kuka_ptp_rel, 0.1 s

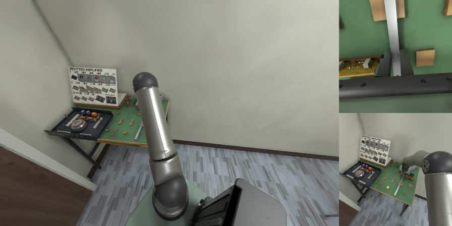R joints 35 47 2 85 -2 48 30, 538 -324 20, 0 0 -100, 88 47 0, 15. Torso joints 476. Camera -18 85 689, 43 -57 -70, -80 -60 0

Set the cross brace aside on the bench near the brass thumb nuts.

PTP_REL {A1 -0.01, A2 0.03, A3 -0.01, A4 0.01, A5 -0.01, A6 -0.06, A7 0.02}
GRIP(29.1)
